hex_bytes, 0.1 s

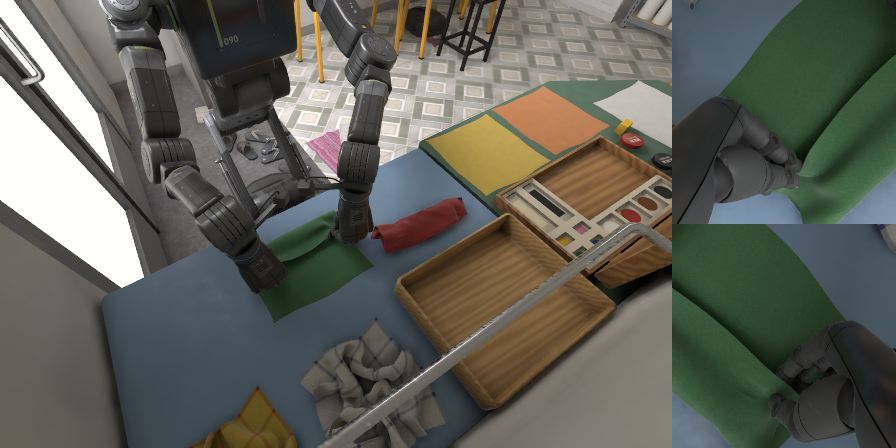R -164 633 333, -28 84 47, 61 53 -59, 0, tips 16 43 122, 21 56 125, 4 56 124, -12 53 122, -27 55 109. L -11 632 427, -29 84 47, -26 -54 80, 0, tips 14 -43 125, 23 -51 126, 4 -51 127, -12 -47 122, -28 -49 110. Base. Camera 663, -2 82 57, 100 2 0

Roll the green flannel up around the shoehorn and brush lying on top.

8008008007E67F5803FFF7F47BE80C8078268118008178108008278007F48278008018057F681C800803FFB7FE86A8168047B38147F87B18087F37BF80D7F17D6800800800800
